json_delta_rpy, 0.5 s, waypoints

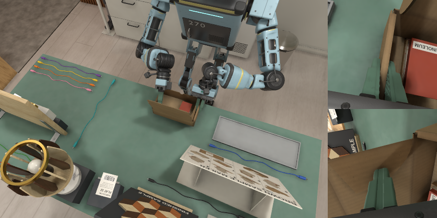R 604 -70 995, 80 16 -58, -57 -12 -82, 0. L 520 105 911, 61 0 -79, 0 -100 0, 9. Base. Camera 1051 191 1913, -41 -22 -88, -38 92 -6

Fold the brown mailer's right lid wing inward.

{"right": {"position": {"x": -52.3, "y": -9.8, "z": 13.8}, "rotation": {"roll": 0.0, "pitch": 0.1, "yaw": 0.6}}, "left": {"position": {"x": -0.6, "y": -1.0, "z": -0.1}, "rotation": {"roll": -0.2, "pitch": -0.2, "yaw": -1.2}, "grip": 0.00}}
